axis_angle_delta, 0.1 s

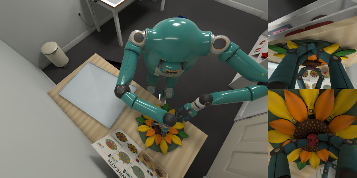R 505 -19 824, 0 -1 -100, -98 -18 0, 24, tips 0 -21 129, 12 20 130, -12 20 130. L 419 103 808, 30 -43 -85, 83 56 1, 0, tips 0 8 144, 12 0 143, -12 -2 146. Base. Camera 651 -150 1711, -42 -10 -90, -13 99 -5

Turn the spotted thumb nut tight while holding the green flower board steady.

right position: -0.1 0.2 -0.1; rotation: 0.22 0.01 -0.98 0.8; gripper: 0.9; thumb: 0.0 0.1 -0.1; index: 0.0 -0.1 -0.1; middle: 0.0 -0.1 0.0
left position: 0.0 0.1 -0.5; rotation: 0.37 0.87 0.34 0.3; thumb: 0.0 -0.1 0.0; index: 0.0 -0.3 0.3; middle: 0.0 0.0 -0.1
base: 0.0 0.0 0.0
